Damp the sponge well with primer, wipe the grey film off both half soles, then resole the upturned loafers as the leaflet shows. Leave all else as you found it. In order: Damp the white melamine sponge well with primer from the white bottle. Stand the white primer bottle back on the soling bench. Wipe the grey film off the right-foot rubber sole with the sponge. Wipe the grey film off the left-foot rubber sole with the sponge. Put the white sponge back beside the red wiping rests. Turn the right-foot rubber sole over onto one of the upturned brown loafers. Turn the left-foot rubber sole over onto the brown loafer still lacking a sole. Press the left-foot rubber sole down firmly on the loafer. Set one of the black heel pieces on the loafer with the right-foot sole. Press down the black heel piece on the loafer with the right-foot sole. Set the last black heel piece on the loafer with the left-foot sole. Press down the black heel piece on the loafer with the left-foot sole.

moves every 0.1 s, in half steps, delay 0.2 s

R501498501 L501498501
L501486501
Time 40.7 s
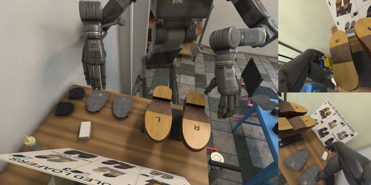C544 R467596372500600500517500401096t515488623i521606624m504606625r487607622l472604602e445592456 L571606351500600500483500599096t515512623i521394624m504394625r487393622l472396602e633567419

L503468503
R503496503 L503442503
L501420501
L501416501
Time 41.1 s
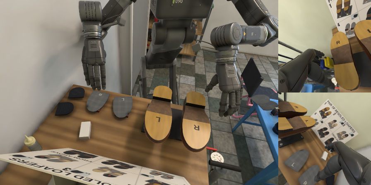C544 R467596372500600500517500401096t515488623i521606624m504606625r487607622l472604602e445592456 L571598351500600500483500599096t515512623i521394624m504394625r487393622l472396602e634564418

L501436501
L501462501
hold
L501496504
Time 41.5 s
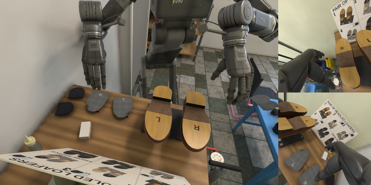C544 R467596372500600500517500401096t515488623i521606624m504606625r487607622l472604602e445592456 L571586351500600500483500599096t515512623i521394624m504394625r487393622l472396602e633558415

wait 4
L503496503
hold
hold
L503498503
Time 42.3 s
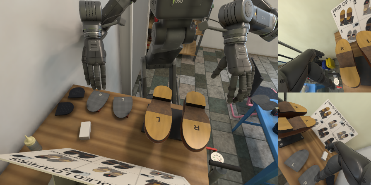C544 R467596372500600500517500401096t515488623i521606624m504606625r487607622l472604602e445592456 L571586351500600500483500599096t515512623i521394624m504394625r487393622l472396602e633558415

B501503496
B505509485
B509518471
B514527457
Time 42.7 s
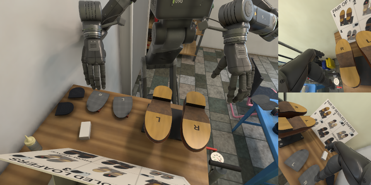C544 R466596374501600500513500401096t515488623i521606624m504606625r487607622l472604602e446592458 L569586351500600500487500599096t515512623i521394624m504394625r487393622l472396602e634558413

B518534445
B521539437
B523543431
B525544428
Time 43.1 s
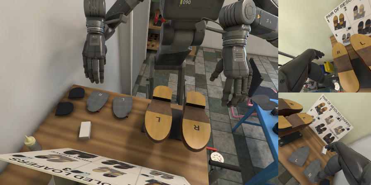C544 R466596383500600500499500400096t515488623i521606624m504606625r487607622l472604602e458592470 L564586345500600500501500600096t515512623i521394624m504394625r487393622l472396602e637558396

B525544428
B523542431
B520537440
B517532448
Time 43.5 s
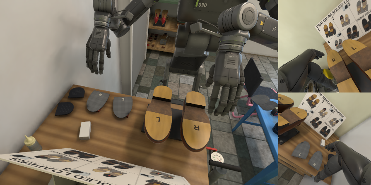C544 R467596397500600500475500403096t515488623i521606624m504606625r487607622l472604602e478592483 L553586336500600500525500597096t515512623i521394624m504394625r487393622l472396602e636558372

B513525460
B508516474
B503507488
hold
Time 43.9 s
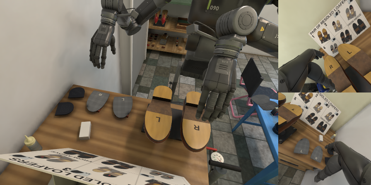C544 R468596403500600500465500406096t515488623i521606624m504606625r487607622l472604602e491592488 L548586334500600500535500594096t515512623i521394624m504394625r487393622l472396602e633558358

hold
hold
hold
hold
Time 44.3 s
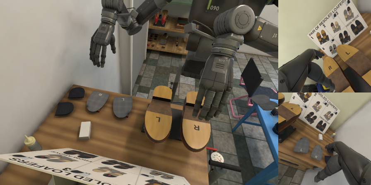C544 R467597404500600500465500406096t515488623i521606624m504606625r487607622l472604602e491592489 L547586335500600500535500594096t515512623i521394624m504394625r487393622l472396602e633558358

hold
hold
hold
hold
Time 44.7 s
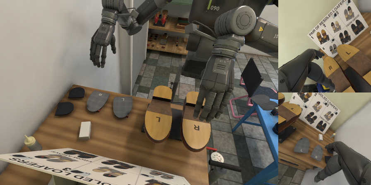C544 R468596404500600500465500406096t515488623i521606624m504606625r487607622l472604602e491592488 L547586334500600500535500594096t515512623i521394624m504394625r487393622l472396602e633558358

R503496500
Re496504498 Le499502499
Re493508495 L504496499e497506497
Re490512495 Le495510497
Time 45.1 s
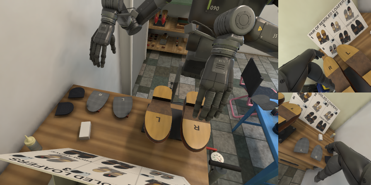C544 R468596404500600500465500406096t515488623i521606624m504606625r487607622l472604602e490592488 L547586334500600500535500594096t515512623i521394624m504394625r487393622l472396602e633558358

Re488512492 Le495510497
R503496503e486516491 L503496503e493512495
Re484518488 Le492514494
Re480520486 Le492518494
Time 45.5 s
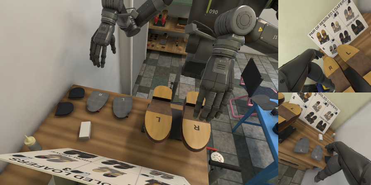C544 R468596404500600500465500406096t515488623i521606624m504606625r487607622l472604602e488595486 L547586334500600500535500594096t515512623i521394624m504394625r487393622l472396602e633561357

R503494500e478520485 Le491518492
Re477520483 Le489518491
Re477520483 Le489520491
Re477520483 L503496500e489520491
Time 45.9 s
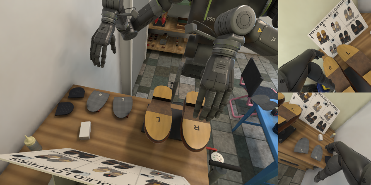C544 R468596404500600500465500406096t515488623i521606624m504606625r487607622l472604602e484600483 L547586334500600500535500594096t515512623i521394624m504394625r487393622l472396602e631565356

Re477518483 Le488518489
Re477518483 Le486520491
Re477516483 Le486520491
Re477516483 Le486520491
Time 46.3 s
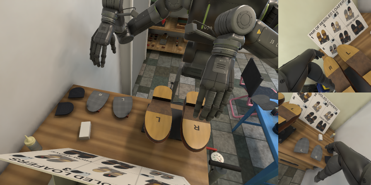C544 R468596404500600500465500406096t515488623i521606624m504606625r487607622l472604602e479604479 L547586334500600500535500594096t515512623i521394624m504394625r487393622l472396602e629569354

Re477516483 Le486520491
R503498500e478514485 Le486518491
Re480514486 Le488518489
Re481512488 Le488516489
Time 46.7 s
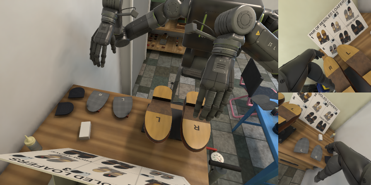C544 R468596404500600500465500406096t515488623i521606624m504606625r487607622l472604602e474607476 L547586334500600500535500594096t515512623i521394624m504394625r487393622l472396602e626574351

Re485508489 L501500501e489514494
R501498501e489506494 Le490510495
Re493506495
L504500502
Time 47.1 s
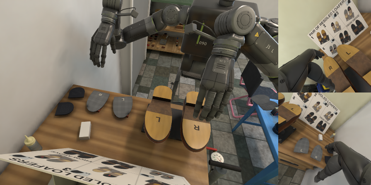C544 R468596404500600500465500406096t515488623i521606624m504606625r487607622l472604602e470609473 L547586334500600500535500594096t515512623i521394624m504394625r487393622l472396602e624577349

R503498500e497504497 Le496504498
hold
hold
hold
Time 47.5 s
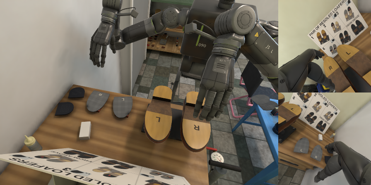C544 R468596404500600500465500406096t515488623i521606624m504606625r487607622l472604602e469609473 L548586334500600500535500594096t515512623i521394624m504394625r487393622l472396602e624578349

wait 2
Lr500502500
Li501500500m501500500r500520501l501508504
Li502500500m502500500r501551487l503537506
Li502500500r502562458l507561486
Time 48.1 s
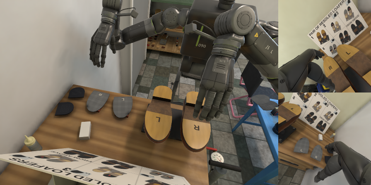C544 R468596404500600500465500406096t515488623i521606624m504606625r487607622l472604602e469609473 L547586334500600500535500594096t515512623i521394624m504394625r487399622l472397603e624578349

Lr502542447l506553460
Lr502515463l505526456
Lr501501486l501504474
Ll500500492
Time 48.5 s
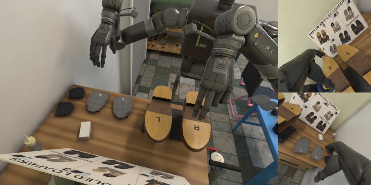C544 R468596404500600500465500406096t515488623i521606624m504606625r487607622l472604602e469609473 L547586334500600500535500594096t515512623i523394624m506394625r490460572l479462571e624578349

Lr500500498l500500498
Rr500499500 Lr500500498l500500498
Ri501500500m501500500r500480501l501492504 Lr500500498
Ri502500500m502500500r501448487l503463506 Lr500500498l500500498
Ri502500500r502438457l507439486 Ll500500498
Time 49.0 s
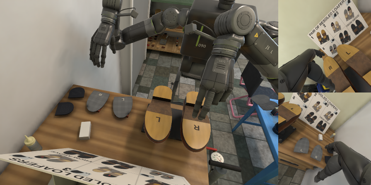C544 R468596404500600500465500406096t515488623i522605624m504606625r487594623l472599605e469609473 L547586334500600500535500594096t515512623i523394624m506394625r490460568l479461562e624578349

Rr502459447l506447460
Rr502486461l505474456
Rr501498488l501496474
Rr500500498l500500492
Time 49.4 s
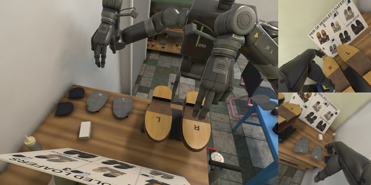C544 R468596404500600500465500406096t515488623i523606624m506606625r490540571l479538571e469609473 L547586334500600500535500594096t515512623i523394624m506394625r490460566l479461560e624578349

Rr500500498l500500498
R500498497499502499500r500500498l500500498
R497500487496510496500r500500498
R489502472492520491500r500500498l500500498
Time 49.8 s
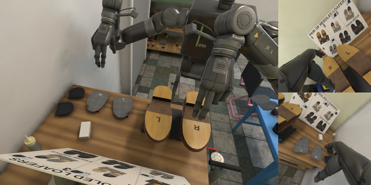C544 R467596403501600499463500407096t515488623i523606624m506606625r490540568l479539562e469609473 L547586334500600500535500594096t515512623i523394624m506394625r490460566l479461560e624578349

R480506459488528484500l500500498e502504490
R471510446484538479500e502506487
R463514434480546478500e504508480
R453518424477554477500e504510475
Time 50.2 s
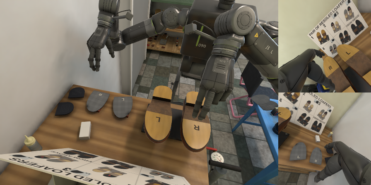C544 R463598395511599491446498416096t515488623i523606624m506606625r490540566l479539560e469610470 L547586334500600500535500594096t515512623i523394624m506394625r490460566l479461560e624578349

R448522418474558477500e504508472
R441528413472562477500e506508471
R437532411470564478500e506508468
R436534413468564483500e506508465
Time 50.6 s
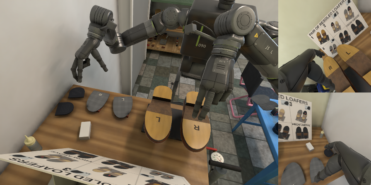C544 R452603376520592467416499446096t515488623i523606624m506606625r490540566l479539560e470612464 L547586334500600500535500594096t515512623i523394624m506394625r490460566l479461560e624578349

R437536414465562488500e506508465
R440534420464556492500e506504465
R446530425465550497500e508504466
R454526434466542501500e508502466
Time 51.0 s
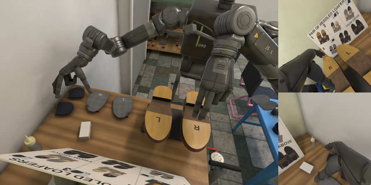C544 R435612354506577437400501492096t515488623i523606624m506606625r490540566l479539560e471613456 L547586334500600500535500594096t515512623i523394624m506394625r490460566l479461560e624578349

R464522441467534502500e507502469
R472516447469526504500e507500472
R480512453470520505500e506498473
R487508461476514506500e506498476
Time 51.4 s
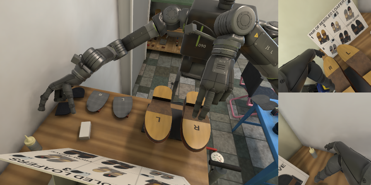C544 R427616341489561421401501515096t515488623i523606624m506606625r490540566l479539560e473612449 L547586334500600500535500594096t515512623i523394624m506394625r490460566l479461560e624578349

R493506468480510504500e504500480
R499502477486506505500e504500486
R501500486491504502500e503500489
R500496494496502501500e503498495
